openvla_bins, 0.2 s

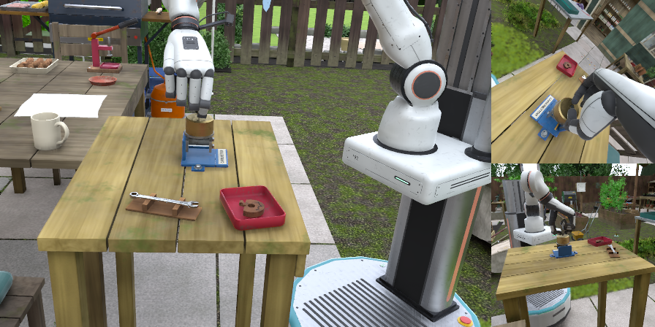R -111 -111 1146, -6 91 40, 23 40 -89, 3, tips 24 49 155, 26 85 157, 9 61 105, -14 57 94, -30 55 84. Base. Camera 477, 6 -91 -40

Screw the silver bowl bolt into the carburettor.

128 128 128 128 128 128 0 128 132 128 129 125 128 128 128 128 128 128 128 128 128 128 128 128 128
